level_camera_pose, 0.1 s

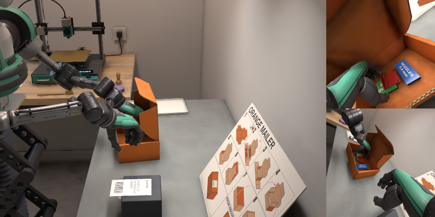R -125 571 993, 8 99 11, 62 -14 77, 30, tips 15 24 124, 21 69 126, 5 69 126, -13 70 121, -28 72 109. L -108 681 1267, 3 100 2, -99 3 -11, 55, tips 15 -11 124, 22 -82 125, 4 -80 125, -13 -80 122, -27 -83 109. Base. Camera 1571, 0 41 91, 100 1 0
R469643498508599511562486577030t500500500i500500500m500500500r500500500l500500500 L473670567503600502401503489055t500500500i500500500m500500500r500500500l500500500 B500500500

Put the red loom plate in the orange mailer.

Ri500500499l499500500 L473670567503600502401503489054t500499500m500499500r500498500
